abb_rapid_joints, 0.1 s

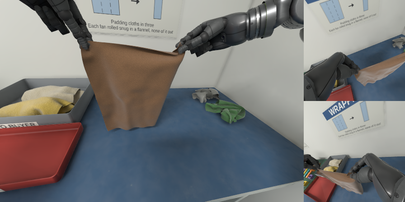R joints 137 55 -73 92 -67 61 -114, 581 -148 1096, -2 85 -53, 100 2 0, 0, tips 14 39 125, 24 47 125, 7 50 126, -10 43 56, -22 41 51. L joints 145 30 -68 80 92 -94 64, 576 87 1098, 1 -37 -93, -100 -1 0, 0, tips 15 -47 124, 26 -51 126, 6 -50 126, -10 -43 56, -22 -42 51. Torso joints 67. Base. Head -10 12. Camera 285 -17 1131, 82 -17 -55, -16 -98 6
T_ROB_R: MoveAbsJ [137.0,55.3,-72.6,92.5,-66.9,61.3,-113.8], vmax, fine, tool0;
T_ROB_R: g_MoveTo 0.0;
T_ROB_R: Set_thumb [14.0,38.5,125.4];
T_ROB_R: Set_index [23.8,47.0,124.6];
T_ROB_R: Set_middle [6.7,50.4,126.0];
T_ROB_R: Set_ring [-10.0,43.2,55.9];
T_ROB_R: Set_little [-21.7,41.5,51.2];
T_ROB_L: MoveAbsJ [144.5,30.4,-68.5,80.4,92.1,-94.1,63.7], vmax, fine, tool0;
T_ROB_L: g_MoveTo 0.0;
T_ROB_L: Set_thumb [15.4,-47.2,124.5];
T_ROB_L: Set_index [26.4,-50.7,125.9];
T_ROB_L: Set_middle [6.2,-50.5,126.5];
T_ROB_L: Set_ring [-9.7,-43.1,55.7];
T_ROB_L: Set_little [-21.9,-41.5,50.9];
Set_torso [67.2];
Set_base [0.0,0.0,0.0];
Set_head [-10.1,11.9];

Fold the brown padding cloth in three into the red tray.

T_ROB_R: MoveAbsJ [137.0,55.4,-72.6,92.3,-66.8,61.6,-114.0], vmax, fine, tool0;
T_ROB_R: Set_thumb [19.7,77.7,105.6];
T_ROB_R: Set_index [17.8,31.0,116.5];
T_ROB_R: Set_middle [4.4,32.4,115.2];
T_ROB_R: Set_ring [-10.2,43.5,55.6];
T_ROB_R: Set_little [-21.3,41.5,51.2];
T_ROB_L: MoveAbsJ [144.4,30.7,-68.4,80.6,92.0,-94.0,63.8], vmax, fine, tool0;
T_ROB_L: Set_thumb [20.0,-83.0,105.2];
T_ROB_L: Set_index [17.4,-30.2,116.1];
T_ROB_L: Set_middle [4.1,-31.8,114.8];
T_ROB_L: Set_ring [-9.8,-43.4,55.5];
T_ROB_L: Set_little [-21.5,-41.5,50.9];
Set_base [0.0,-0.1,0.0];
